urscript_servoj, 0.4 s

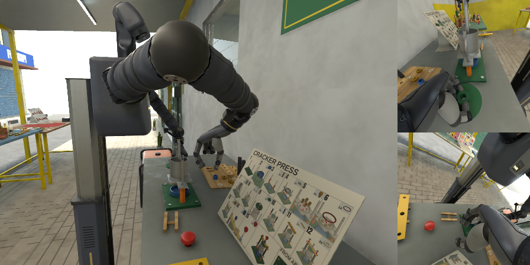R joints 109 69 -123 120 -54 79 77, 319 -265 252, 0 0 -100, -80 61 0, 32, tips 15 23 125, 24 70 125, 7 70 126, -10 40 66, -21 39 59. L joints 56 81 -108 115 125 -34 -60, 244 253 78, -41 -21 -88, -46 89 0, 15, tips 17 -25 107, 18 -66 108, 6 -45 63, -10 -42 56, -22 -42 51. Torso joints 850. Base. Camera 162 -871 466, 20 97 -17, 98 -20 1
servoj([1.9054, 1.2061, -2.1452, 2.0881, -0.9382, 1.3847, 1.3429]) # right
rq_move(170) # right
set_thumb([0.015, 0.023, 0.125]) # right
set_index([0.024, 0.070, 0.125]) # right
set_middle([0.007, 0.070, 0.126]) # right
set_ring([-0.010, 0.040, 0.066]) # right
set_little([-0.021, 0.039, 0.059]) # right
servoj([0.9851, 1.4173, -1.8788, 2.0125, 2.1875, -0.5898, -1.0503]) # left
rq_move(215) # left
set_thumb([0.017, -0.025, 0.107]) # left
set_index([0.018, -0.066, 0.108]) # left
set_middle([0.006, -0.045, 0.063]) # left
set_ring([-0.010, -0.042, 0.056]) # left
set_little([-0.022, -0.042, 0.051]) # left
set_torso([0.850])
set_base([0.000, 0.000, 0.0000])

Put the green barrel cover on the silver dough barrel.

servoj([1.9054, 1.2072, -2.1453, 2.0885, -0.9387, 1.3849, 1.3424]) # right
set_ring([-0.010, 0.040, 0.065]) # right
set_little([-0.021, 0.038, 0.059]) # right
servoj([1.1010, 1.5101, -1.7851, 2.1931, 2.0571, -0.7552, -0.8092]) # left
rq_move(254) # left
set_thumb([0.018, -0.034, 0.103]) # left
set_index([0.019, -0.056, 0.104]) # left
set_ring([-0.011, -0.042, 0.056]) # left
set_little([-0.021, -0.041, 0.052]) # left
set_base([0.000, 0.000, -0.0001])
